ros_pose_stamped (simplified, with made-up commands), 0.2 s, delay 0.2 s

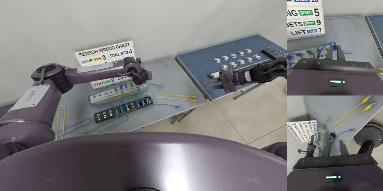R 447 -367 250, 22 65 -73, -54 -54 -64, 28. L 579 -7 187, 68 -11 -72, 1 -99 15, 13. Base. Head 0 60. Camera 122 -3 707, 49 0 -87, 0 -100 0
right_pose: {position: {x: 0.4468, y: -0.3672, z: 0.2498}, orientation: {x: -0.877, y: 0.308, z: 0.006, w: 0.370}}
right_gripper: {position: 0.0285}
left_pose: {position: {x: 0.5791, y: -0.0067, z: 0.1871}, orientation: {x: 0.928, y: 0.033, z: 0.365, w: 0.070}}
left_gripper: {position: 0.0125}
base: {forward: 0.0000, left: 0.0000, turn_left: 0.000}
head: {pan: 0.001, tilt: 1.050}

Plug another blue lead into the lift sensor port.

right_pose: {position: {x: 0.4469, y: -0.3674, z: 0.2497}, orientation: {x: -0.877, y: 0.308, z: 0.006, w: 0.370}}
left_pose: {position: {x: 0.5920, y: 0.0165, z: 0.1249}, orientation: {x: 0.923, y: -0.039, z: 0.383, w: 0.016}}
left_gripper: {position: 0.0004}
base: {forward: 0.0001, left: 0.0000, turn_left: 0.000}
head: {pan: -0.001, tilt: 1.050}
